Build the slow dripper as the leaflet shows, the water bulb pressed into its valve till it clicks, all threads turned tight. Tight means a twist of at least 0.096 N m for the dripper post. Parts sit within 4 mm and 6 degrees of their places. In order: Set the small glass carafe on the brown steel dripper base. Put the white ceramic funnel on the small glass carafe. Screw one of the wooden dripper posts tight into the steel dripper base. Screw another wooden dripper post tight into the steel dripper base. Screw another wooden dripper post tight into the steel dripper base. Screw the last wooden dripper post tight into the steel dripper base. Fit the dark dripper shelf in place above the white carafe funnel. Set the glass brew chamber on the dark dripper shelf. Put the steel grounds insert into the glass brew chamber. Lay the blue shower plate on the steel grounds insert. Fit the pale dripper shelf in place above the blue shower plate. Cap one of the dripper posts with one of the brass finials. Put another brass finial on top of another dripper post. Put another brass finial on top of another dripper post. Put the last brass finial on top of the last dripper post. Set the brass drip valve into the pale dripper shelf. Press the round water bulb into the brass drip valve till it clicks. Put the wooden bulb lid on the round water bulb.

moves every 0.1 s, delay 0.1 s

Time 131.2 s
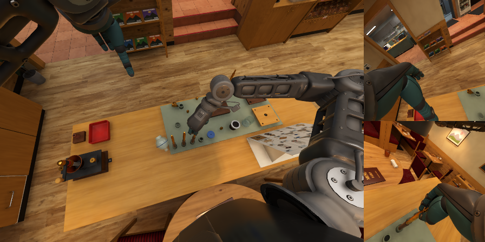C567 R518634296499600500429499430004t515537624i524556625m507557625r490540559e621577305 L462561320500600500552500414096t515512623i521394624m504394625r487393622e414541236 E469567

R514468513499504500500
R523480521500506500500r500501499
R532491528500507500500
R536498533500508500500
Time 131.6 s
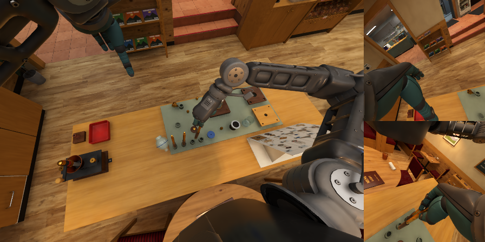C567 R524621301499600500425499434004t515537624i524556625m507557625r490541557e627574301 L462561320500600500552500414096t515512623i521394624m504394625r487393622e414541235 E469567

R538502535500509500500r500501499
R539502535500509500500
R540502536500510500500
R539502536500510500500
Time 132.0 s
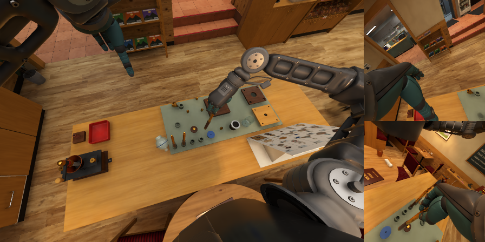C567 R540621316498600500417499444004t515537624i524556625m507557625r490543556e636571290 L462561320500600500552500414096t515512623i521394624m504394625r487393622e414541235 E469567

R539502535500509500500
R539501535500509500500e507500489
R539501536500509500500e506501491
R539502535500509500500e504501494
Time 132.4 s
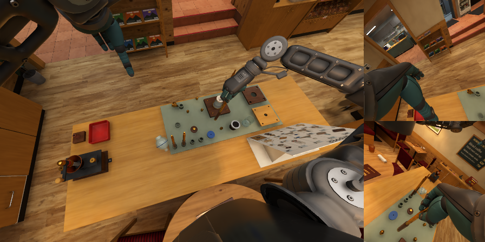C567 R557622331498600500410498456004t515537624i524556625m507557625r490543555e641569283 L462561320500600500552500414096t515512623i521394624m504394625r487393622e414541235 E469567

R538502535500509500500e503500497
R538502535500509500500
R533502531501508500500
R526505524501507499500
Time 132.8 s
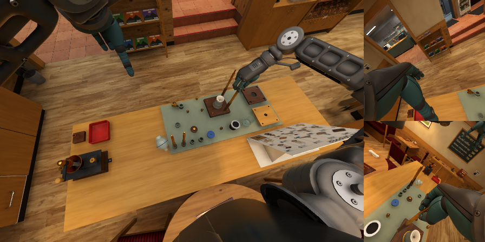C567 R573622346497600500405497468004t515537624i524556625m507557625r490543555e641569282 L462561320500600500552500414096t515512623i521394624m504394625r487393622e414541235 E469567

R516511514
R508516507500502500500
R502511503
hold
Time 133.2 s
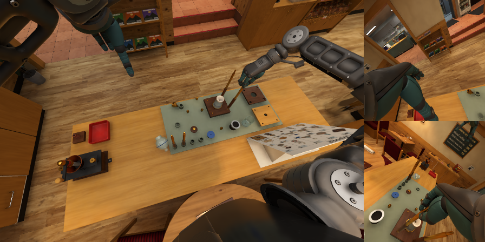C567 R581627353497600501403497475004t515537624i524556625m507557625r490543555e641570283 L462561320500600500552500414096t515512623i521394624m504394625r487393622e414541235 E469567

R500500500
hold
hold
hold
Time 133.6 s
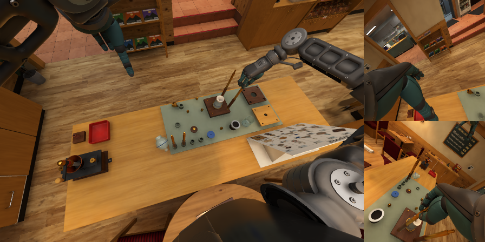C567 R581628353497600501403497475004t515537624i524556625m507557625r490543555e641570283 L462561320500600500552500414096t515512623i521394624m504394625r487393622e414541235 E469567

hold
R499501499
R499502499
R500502499
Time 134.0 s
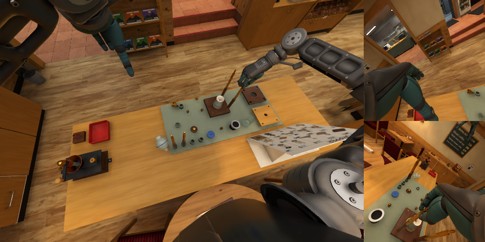C567 R581628353497600501403497475004t515537624i524556625m507557625r490543555e641570283 L462561320500600500552500414096t515512623i521394624m504394625r487393622e414541235 E469567

R500502499
hold
R500501499
hold
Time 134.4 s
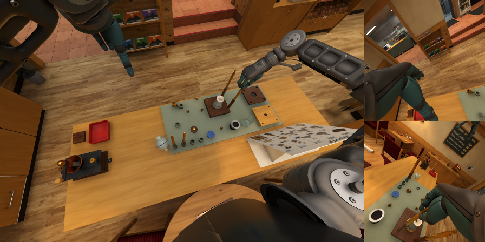C567 R581629353497600501403497475004t515537624i524556625m507557625r490543555e641570283 L462561320500600500552500414096t515512623i521394624m504394625r487393622e414541235 E469567

hold
R500500500
hold
hold
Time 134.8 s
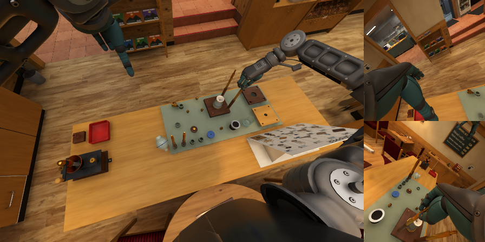C567 R581629352497600501403497475004t515537624i524556625m507557625r490543555e641570282 L462561320500600500552500414096t515512623i521394624m504394625r487393622e414541235 E469567

hold
hold
hold
hold
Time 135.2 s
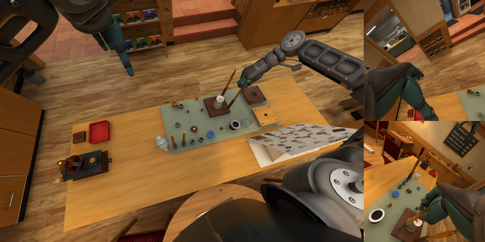C567 R581629352497600501403497475004t515537624i524556625m507557625r490543555e641570282 L462561320500600500552500414096t515512623i521394624m504394625r487393622e414541235 E469567

hold
R500500500
hold
hold
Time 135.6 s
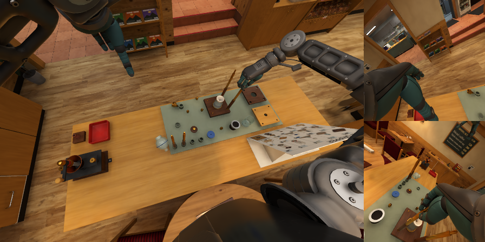C567 R581629352497600501403497475004t515537624i524556625m507557625r490543555e641570282 L462561320500600500552500414096t515512623i521394624m504394625r487393622e414541235 E469567

R500501500
R500502500
R500503500
R500504500
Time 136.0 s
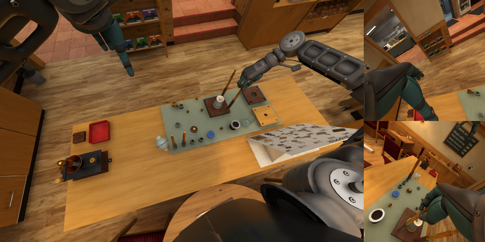C567 R581630352497600501403497475004t515537624i524556625m507557625r490543555e641570282 L462561320500600500552500414096t515512623i521394624m504394625r487393622e414541235 E469567

R500504500
R500504500
R500503500
hold
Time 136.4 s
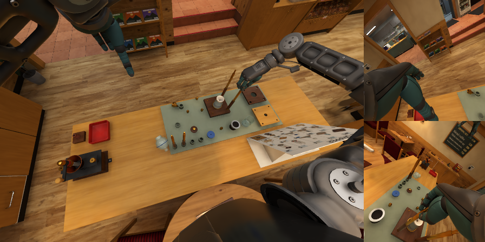C567 R581631352497600501403497475004t515537624i524556625m507557625r490543555e641570283 L462561320500600500552500414096t515512623i521394624m504394625r487393622e414541235 E469567

hold
R500501502t502512496i498494498m499493497
R500502503t502514495i498493497m499492496
R499503502t502515495
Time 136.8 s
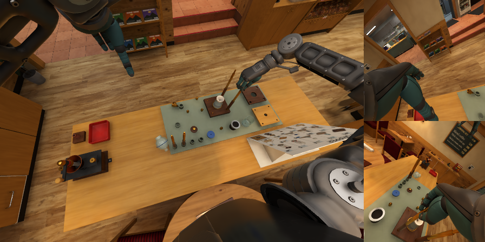C567 R581632353497600501403497475004t516537624i524556625m506557625r490543555e641570283 L462561320500600500552500414096t515512623i521394624m504394625r487393622e414541236 E469567

R500504500500503499500
R501503500500522499500
R500501500500542499500
R500501500500549499500e516489464
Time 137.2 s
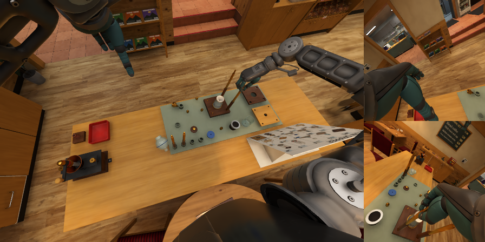C567 R581633353498600501400498496003t517538624i524557625m506556624r490543555e642569281 L462561320500600500552500414096t515512623i521394624m504394625r487393622e414541235 E469567

R500501500500548500500
R500501500501543500500
R501501501500537500500t500514494i498492497m500495498
R501501501500533500500
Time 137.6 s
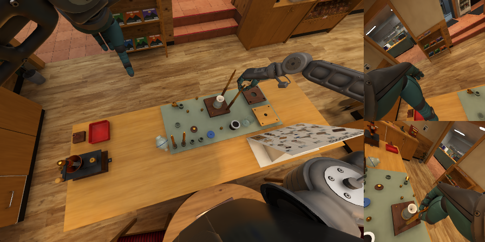C567 R581633353499600501418499557003t517538624i524556625m506555624r490543555e647563268 L462561320500600500552500414096t515512623i521394624m504394625r487393622e414541236 E469567

R501501501500531500500
R501501500500531499500
R501501500500531499500e501503498
R501501501500531499500e503517499
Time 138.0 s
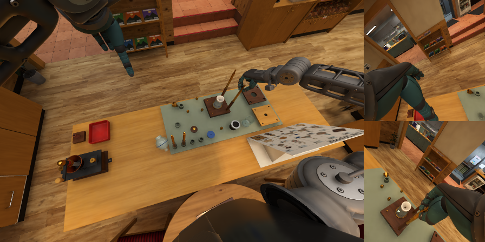C567 R581633352499600500451499587003t516538624i524556625m506555624r490543555e647558264 L462561320500600500552500414096t515512623i521394624m504394625r487393622e414541235 E469567

R501501501500536500500e502525504
R501500501500543500500
R501500501500548499500
R501500500500552499500
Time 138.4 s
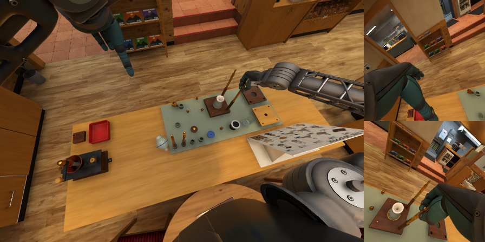C567 R581633352498600500505500600003t516537624i524556625m506555624r490543555e648565266 L462561320500600500552500414096t515512623i521394624m504394625r487393622e414541236 E469567

R501500500501554499500
R501500500500554499500
R501500500500554499500t499515495
R501500500500555499500
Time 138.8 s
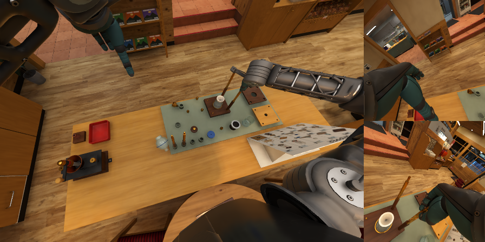C567 R581634352498600501573501568003t516537624i524556625m506555624r490543555e640570284 L462561320500600500552500414096t515512623i521394624m504394625r487393622e414541236 E469567

R501499500500548499500
R501500499500535499500
R501500499500525499500e489501514
R501500499499521500500
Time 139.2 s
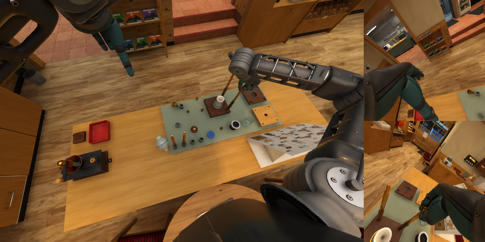C567 R580634352499600501599501513003t515537624i524556625m506556625r490543555e630574297 L462561320500600500552500414096t515512623i521394624m504394625r487393622e414541235 E469567

R501500499499520500500e491492509 Le500500500
R501500499500518500500e493489508
R501500499500511500500
hold
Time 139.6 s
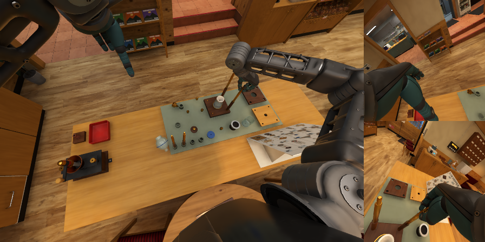C567 R580634352499600501599501485003t515537624i524555625m506556625r490543555e626572302 L462561320500600500552500414096t515512623i521394624m504394625r487393622e414541235 E469567

hold
hold
R500500500500500500500
hold
R501500499
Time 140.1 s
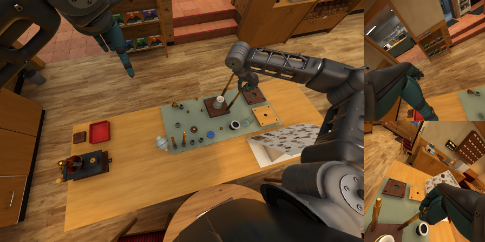C567 R580631351500600500598500482003t515537624i524556625m506556625r490543555e624569300 L462558320500600500551500414096t515512623i521394624m504394625r487393622e413538236 E469567

R501500499
Rt501512496i499494498m500496498
Rt500505498i500498499m500498499
R501500498500499501500t500499500i500501500m500501500
Rt500497500i500503500m500503500
R501500499500497500500t500496500i500505500m500505500
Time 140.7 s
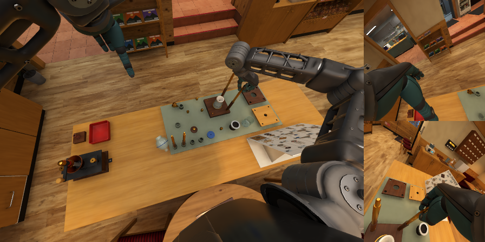C567 R580631350499600501598501483006t515535624i524557625m506557625r490543555e624569300 L462558320500600500551500414096t515512623i521394624m504394625r487393622e413538236 E469567

R500501500500479500500t500494500i500507500m500507500r500498504
R500501500500457501500r500497506
R501500499500446501500t500497500r500498508
R501500499500444500500m500501501
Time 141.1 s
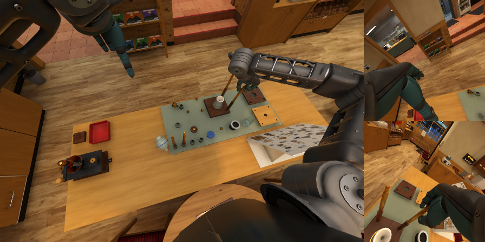C567 R580631350499600500597501524019t515529624i524564625m506564625r490540560e628569296 L462558320500600500551500414096t515512623i521394624m504394625r487393622e413538236 E469567

R501500500500443500500r500500504
R501500500500443500500e529499450
R501500500500443501500
R500500500500444501500r500500501e522498451
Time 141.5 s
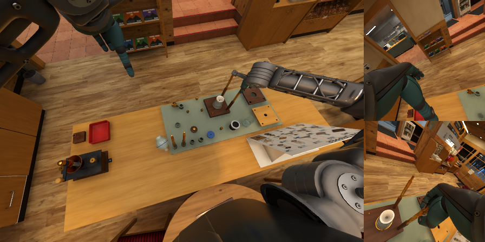C567 R581634352500600500547500588020t515529624i524564625m506564626r490540565e642571281 L462562320500600500552500414096t515512623i521394624m504394625r487393622e414541235 E469567

R501500500500448501500e514491461 Le500499501
R501500500500453501500e507480474
R501500501500458501500e503473486
R501500501500463502500e499477496
